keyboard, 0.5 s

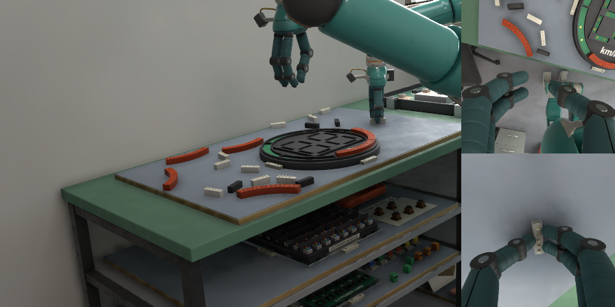R 379 425 1747, 0 100 5, 16 -5 99, 6, tips 0 -11 145, 12 12 146, -12 12 146. L 110 212 1262, 0 100 0, 62 0 78, 24, tips 0 21 145, 12 -20 146, -12 -20 146. Base. Camera 463, -2 27 96, 100 9 0

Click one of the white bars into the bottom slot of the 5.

R> a23 r36 s45 q8 x6 L> x1
